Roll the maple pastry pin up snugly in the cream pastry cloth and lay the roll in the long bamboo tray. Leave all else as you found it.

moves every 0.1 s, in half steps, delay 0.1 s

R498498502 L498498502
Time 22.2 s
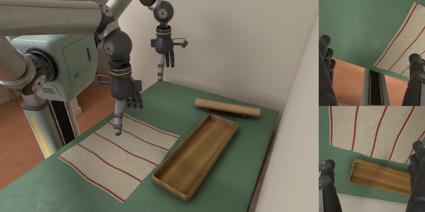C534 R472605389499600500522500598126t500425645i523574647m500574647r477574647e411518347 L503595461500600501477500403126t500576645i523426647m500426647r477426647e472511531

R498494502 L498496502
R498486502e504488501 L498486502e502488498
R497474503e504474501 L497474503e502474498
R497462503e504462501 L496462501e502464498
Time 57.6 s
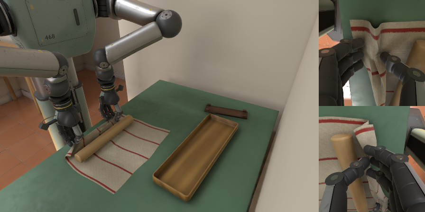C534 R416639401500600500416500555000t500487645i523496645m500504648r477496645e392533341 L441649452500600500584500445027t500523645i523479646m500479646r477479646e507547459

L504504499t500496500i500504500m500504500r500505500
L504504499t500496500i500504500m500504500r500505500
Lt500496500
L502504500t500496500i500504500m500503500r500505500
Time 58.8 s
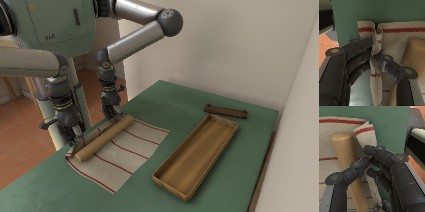C534 R416639401500600500416500555000t500487645i523496645m500504648r477496645e392533341 L443649450500600500584500446002t500511645i523492646m500492646r477495647e509546460

Lt500501500
Li500505500m500501499
Lt500498499i500500499m500501499r500502499
L502498500t500494498i500501499m500503499r500503498
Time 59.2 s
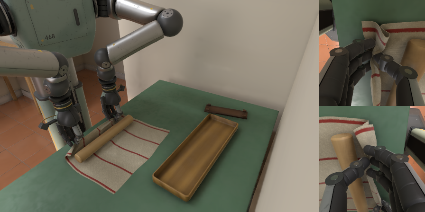C534 R416639401500600500416500555000t500487645i523496645m500504648r477496645e392533341 L443648450500600500584500446001t500512645i523497647m500493647r477499647e509546460

L506484499t500491497i500502499m500505499r500504498
L509470496t500491496m500506498r500504498
L515460493i500502499
R498498502 L516462490
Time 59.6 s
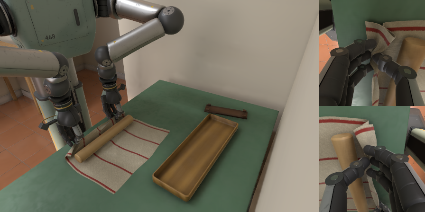C534 R416639401500600500416500555000t500487645i523496645m500504648r477496645e392533341 L444645450500600500584500446000t500509644i523498645m500492647r477502645e510543461

L516468490
L512478491
L505490497
hold
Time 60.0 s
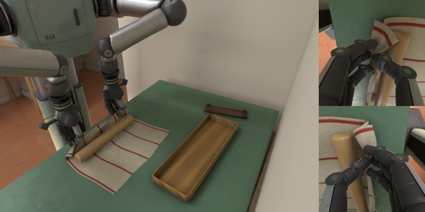C534 R416638401500600500416500555000t500487645i523496645m500504648r477496645e392533341 L448639447500600500584500446000t500509644i523500645m500492647r477504645e512537464

hold
hold
hold
hold
L497500503
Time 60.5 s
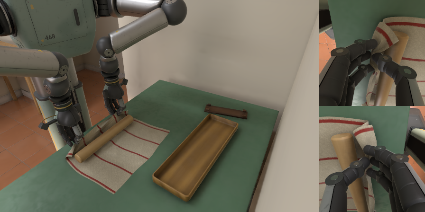C534 R416638401500600500416500555000t500487645i523496645m500504648r477496645e392533341 L448639447500600500584500446000t500509644i523500645m500492647r477504645e512536464

hold
hold
hold
R515494493 L510490492
R531488483 L523484483
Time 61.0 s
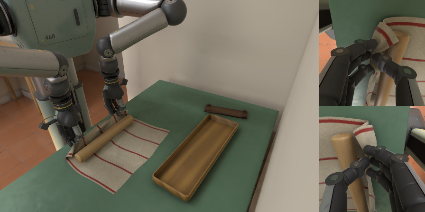C534 R416638401500600500416500555000t500487645i523496645m500504648r477496645e392533341 L448639447500600500584500446000t500509644i523500645m500492647r477504645e512536464

R542486477 L532484479
R546490474 L540490475
R545492472 L542494475e514484528
R543496472 L540498477e511486524
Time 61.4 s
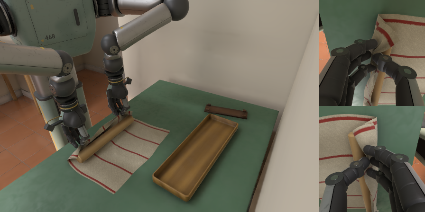C534 R424637396500600500416500555000t500487645i523496645m500504648r477496645e391530341 L454636442500600500584500446000t500509644i523500645m500492647r477504645e515533469

R542500475 L534502478e511492522
R536504478 L531504481e508498517
R532506479 L529508484e507498515
R529510482 L527510484e504504509
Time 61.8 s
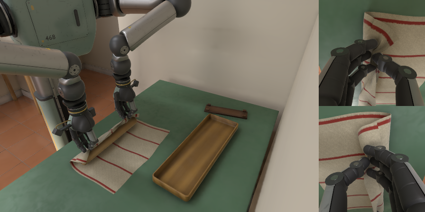C534 R433637390500600500416500555000t500487645i523496645m500504648r477496645e392529341 L462636437500600500584500446000t500509644i523500645m500492647r477504645e517531473

R525510484 L522510487
R520508488 L516506490
R511502494 L509502496
L502500500
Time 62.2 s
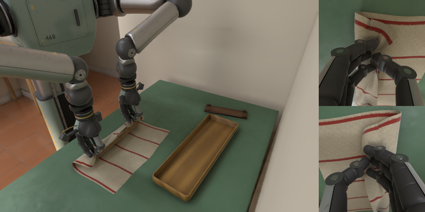C534 R439639386500600500416500555000t500487645i523496645m500504648r477496645e393530342 L468638434500600500584500446000t500509644i523500645m500492647r477504645e517531475

hold
hold
R498500500
hold
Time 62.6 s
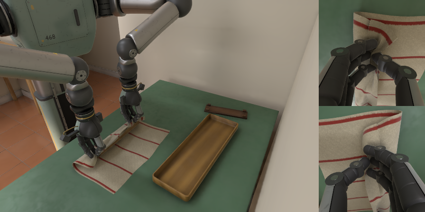C534 R439639386500600500416500555000t500487645i523496645m500504648r477496645e393530342 L468639434500600500584500446000t500509644i523500645m500492647r477504645e518531475

hold
hold
R500498500t500507497i500501500m500493497r500502501 L500498500t500494497i500499500m500506497r500499500
R502498500t500503498i500508501m500500497r500509501 L502498498t500500499i500493501m500501498r500492501
R503496497t500498500i500516502m500508499r500516502 L503496497t500506500i500488502m500496499r500484502
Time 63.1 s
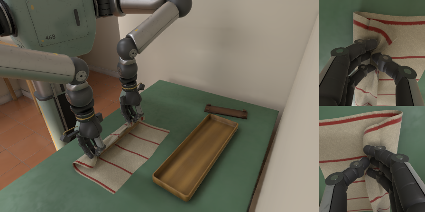C534 R440639386500600500416500555000t500488645i523497645m500504648r477497645e393530342 L468639434500600500584500446000t500509644i523499645m500491647r477503645e517531475

R503496497t500495501i500517502m500510499r500516502 L505496497t500508501i500487502m500494500r500483502
R503496497t500494501m500509500r500512501 L506496499t500508501m500494500
R504494499t500496500 L502494498t500504501
R502484502m500502500 L495482495r500498500
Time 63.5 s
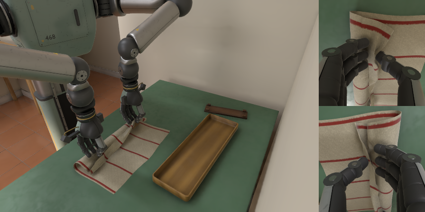C534 R441639385500600500416500555012t500484645i523513647m500514647r477513647e393530342 L470638433500600500584500446012t500516645i523486647m500486646r477486647e518531475

R498474509 L484472491
R487476525 L460476494
R476486542e514490507 L436488499
R470494549 L431500504
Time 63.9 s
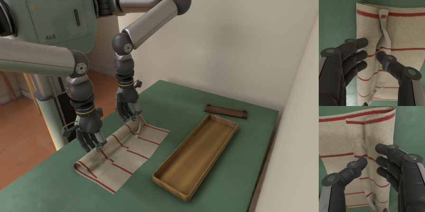C534 R440635388501600500416500555014t500483645i523515647m500515647r477515647e394528342 L464634431500600500584500446014t500517645i523485647m500485646r477485647e516529472

R470500549 L442506504
R473506545 L459510507
R477508538 L471510506
R483510526 L487506505
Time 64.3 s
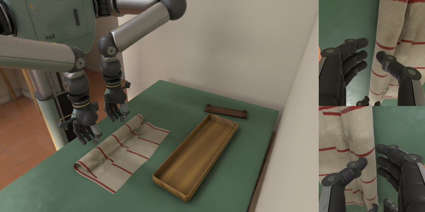C534 R433635398501600500416501555014t500483645i523515647m500515647r477515647e397528344 L453635432500600500584500446014t500517645i523485647m500485646r477485647e511531463

R488510519 L495502503
hold
hold
hold
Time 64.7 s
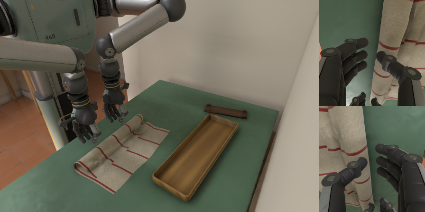C534 R432637401500600500416500555014t500483645i523515647m500515647r477515647e400530345 L452636432500600500584500446014t500517645i523485647m500485646r477485647e511532461

hold
hold
R498498502
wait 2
R504514499 L504514499
R509528496 L509528494
R518520490 L518522490
R525502484 L528504486e509492512
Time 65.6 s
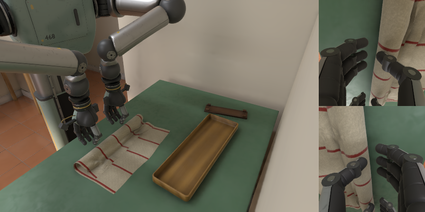C534 R433640400500600500416500555014t500483645i523515647m500515647r477515647e400533345 L453639432500600500584500446014t500517645i523485647m500485646r477485647e511535462

R532496479t500500501 L533496481
R536496478 L536496478
R540500475 L538500476
R538504476e512494508 L540506475
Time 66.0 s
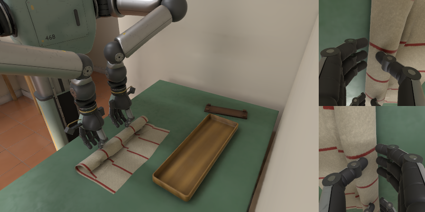C534 R439640396500600500416500555013t500484645i523515647m500515647r477515647e400532345 L459639427500600500584500446013t500515645i523485647m500485646r477485647e512533464

R538504476t500497501 L540506475t500504502
R540502475 L542504475t500505502
R540498475 L540502477t500507503
R538494476 L538498478t500503501
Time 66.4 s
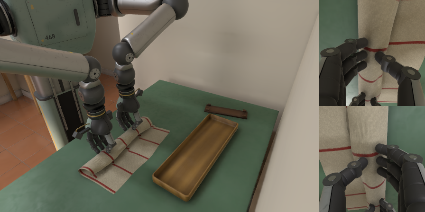C534 R448641390500600500416500555014t500484645i523515647m500515647r477515647e402531346 L468640422500600500584500445013t500515645i523485647m500485646r477485647e514532467

R532498479t500500499 L534500478t500501500
R527502484t500501500 L529506482t500499499
R516504490 L518510490i500501500
R505506497i500501500 Lm500500501
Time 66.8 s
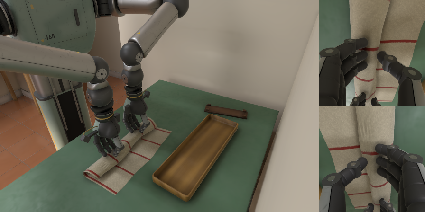C534 R455640386500600500416500555013t500483645i523514646m500514646r477515646e404530347 L475639417500600500584500446015t500518645i523485646m500485646r477486646e514531468

Lr500498501
Ri500503501m500503501 Lm500498502r500497502
Rt500499500r500502501 Li500497502m500497502r500496502
Ri500504501m500504501 Lm500496502r500495502
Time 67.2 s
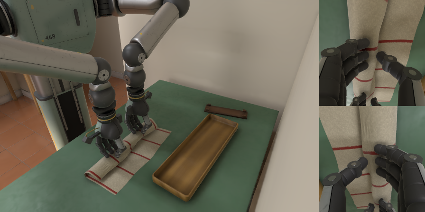C534 R457640385500600500416500555011t500484645i523513646m500513646r477513646e404531348 L477639416500600500584500446011t500517645i523488645m500488645r477488645e515531468

Rr500503502 Li500496502m500495502
Ri500504502m500504502 L497502503t500502500i500493502m500493502r500492502
Ri500504502m500504502 L497490503i500492502m500492502r500492502
L489480506i500493502m500493502r500492502
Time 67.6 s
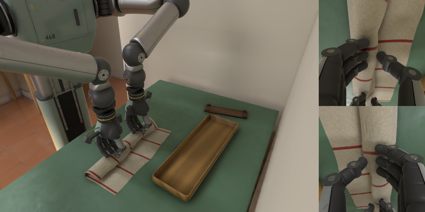C534 R457640385501600500416500555013t500483645i523514646m500514646r477514646e404531347 L477639416500600500584500446014t500517645i523486646m500486646r477486646e515531468

Ri500503501m500503501r500503501 L472474512i500497500m500498500r500498500e497480495
L453480518i500501499m500502499r500502499
Rm500503501 L441492523i500503499m500503499r500504499
L443506522
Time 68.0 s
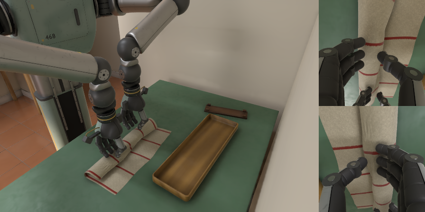C534 R457640385500600500416500555014t500483645i523515647m500515647r477515647e404530347 L471634418500600500584500446020t500519645i523481647m500481647r477480647e514528467

L459516517
R497500503r500502501 L475524509
R497486503 L495528503
R497476503 L509520494
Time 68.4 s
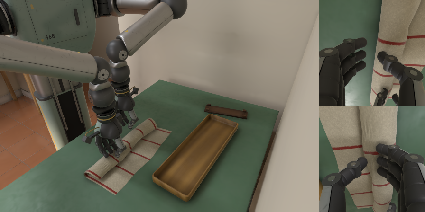C534 R456639385500600500416500555015t500483645i523516647m500516647r477516647e404530347 L462638422500600500584500446018t500519645i523483647m500483647r477483647e512531464

R498472502i500499500m500499500r500499500 L522506487
R500480502i500498499m500498499r500498499 L531494481
R505490503 L540492477
R509496502 L545496472t500501501
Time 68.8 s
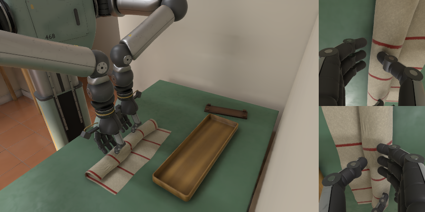C534 R456635385501600500416500555016t500483645i523517647m500517647r477516647e404527347 L467640419500600500584500446017t500518644i523483647m500483647r477483647e512532464

R511500502i500499500m500499500 L547502472
R511500502 L547506472t500503502e500498500
R509500504 L546506474e500496498
R509500502 L544502474t500502501e497494495
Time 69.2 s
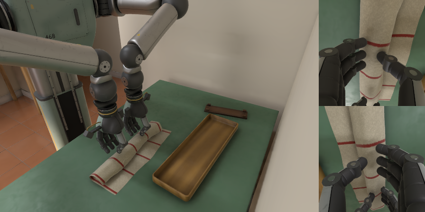C534 R459635385500600500416500555014t500483645i523515647m500515647r477515647e405528348 L477639412500600500584500446018t500518645i523483647m500483647r477483647e513531466

R507502503 L543496472e497496495
R505508503 L543494472t500500499
R504514501 L538500478t500499499
R504516499 L527504484
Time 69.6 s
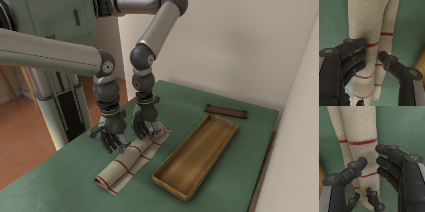C534 R461636386500600500416500555014t500483645i523515647m500515647r477515647e407529349 L486639406500600500584500445019t500520645i523483647m500483647r477483646e513530465

L513504493
R498502502 L502504502
R497498503
Li500498500r500499500
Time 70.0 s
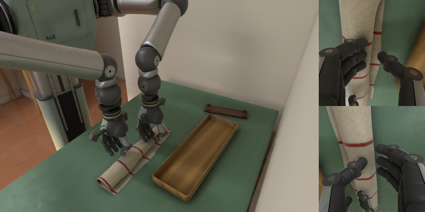C534 R461638385500600500416500555014t500483645i523515647m500515647r477515647e407530349 L490639404500600500584500446017t500519645i523484646m500484646r477484646e512530464

Li500498501r500498501
Lm500498501
Li500497501
Lt500501500i500496501m500497501r500497501
R497490503 Lt500505501i500492501m500492501r500493501
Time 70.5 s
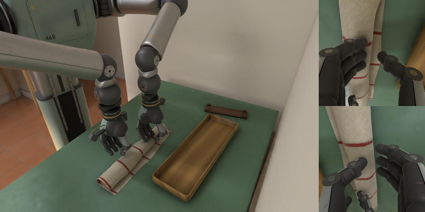C534 R461638385500600500416500555014t500483645i523515647m500515647r477515647e407530349 L490639404500600500584500445017t500519645i523484646m500484646r477484647e512530464

R493482506 Lt500508500i500487500m500488500r500488500
R486492509 Lt500511500i500483500m500484500r500484500
R479512515 L497504505t500512500i500480500m500481500r500481500
R486524509 L497494505499500496500t500512500i500480499m500480499r500481499
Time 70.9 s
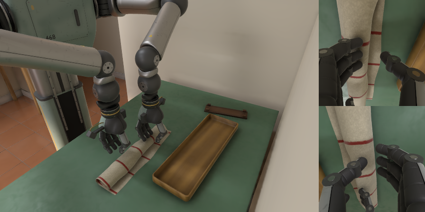C534 R460636386501600500416500555014t500483645i523515647m500515647r477515647e406529349 L490639404500600500584500445033t500525645i523474646m500474646r477474646e512530465

R500526500e510512508 L498484502497500495500t500512500i500481499m500481499r500481499
R514516491 L500476500494500493500i500496500m500493500r500492500
R525502484 L500476502494500493500i500504501m500503501r500502501
R536496478 L502482500496500493500i500507501m500507501r500507501
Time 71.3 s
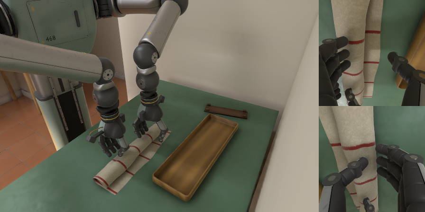C534 R459641386500600500416500554012t500485644i523515647m500515647r477515647e407531349 L490636404503600498584496445067t500538645i523453646m500454646r477453646e513528466

R542496475 L507492494496500493500
R545502472t500496502 L509500492496500493500m500503500r500504500
R545504472 L511500494494500493500i500501500
R543500472t500499501 L511498494494500493500i500501500
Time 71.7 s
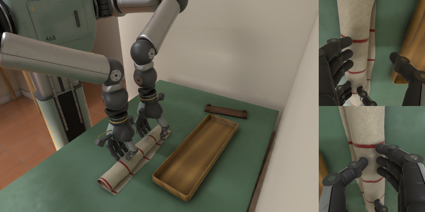C534 R468641381500600500416500555013t500484645i523515647m500515647r477515647e411531352 L492634403508600495583490446063t500540645i523460647m500460647r477460647e513527466

R543494472 L511498496494500493500
R545498470t500501499 L511506494496500493500
R545502470 L509516494496500493500
R539506473 L507522494496500493500
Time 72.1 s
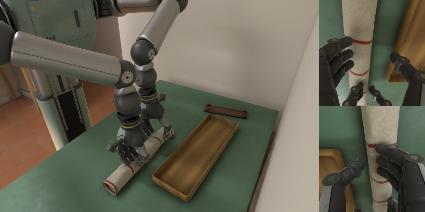C534 R478640375500600500416500555014t500483645i523515646m500515646r477515646e415532356 L495635401513599491583484446062t500540645i523461647m500460647r477461647e513527466

R532506479 L504522499494500493500
R518502488 L500514500497500495500
hold
Le497494495
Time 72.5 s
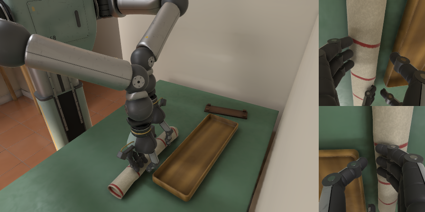C534 R485641370500600500416500554013t500484645i523515646m500515647r477515646e420533360 L496639400518598488582479447062t500540645i523461647m500461647r477461647e512530464

hold
hold
hold
hold
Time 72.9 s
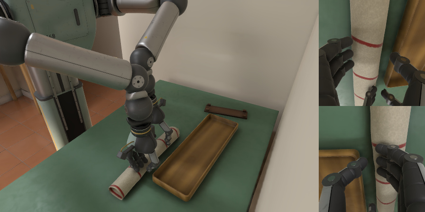C534 R485641370500600500416500554013t500484645i523515646m500515647r477515646e420533360 L496639400518598488582478447062t500540645i523461647m500461647r477461647e512529464

hold
L500496500
hold
hold
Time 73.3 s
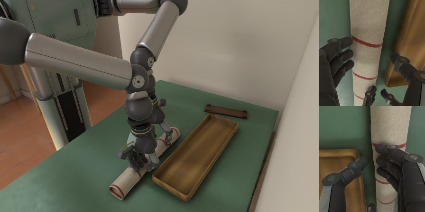C534 R485641370500600500416500554013t500484645i523515646m500515647r477515646e420533360 L496639400518598488582478447062t500540645i523461647m500461647r477461647e512529464

hold
R492488491 L492506490500502500500t500498500i500502500m500503500r500502500
R481476479 L487512476t500496500m500502500
R468466466 L478514464500502500500t500499500i500501500m500501500r500501500
R453462461 L472512455t500496500i500502500m500502500r500502500
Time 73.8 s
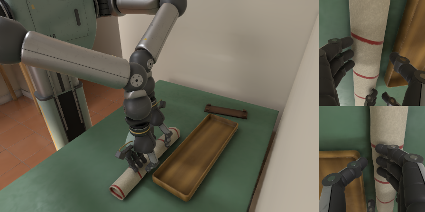C534 R484639368500600500416500555013t500484645i523515647m500515647r477515646e418531358 L495641398518598488581479446059t500539645i523462647m500462647r477462647e510530461

R428458468 L468516456t500500499i500501500m500501500r500501500
R408458481 L471516461t500501500
R397462495 L478518474t500501500
R400472509500500502500e427474462 L487516488
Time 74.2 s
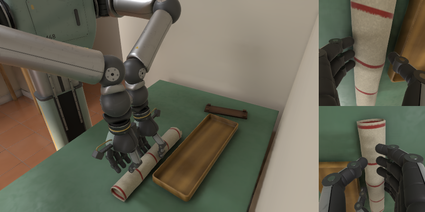C534 R470631361501600500416501555013t500484645i523515647m500515647r477515646e404524348 L489644388518598488581479446057t500538645i523463647m500463647r477463647e504534453

R422480517 L498514498
R448488515 L500510502
R475496509
hold
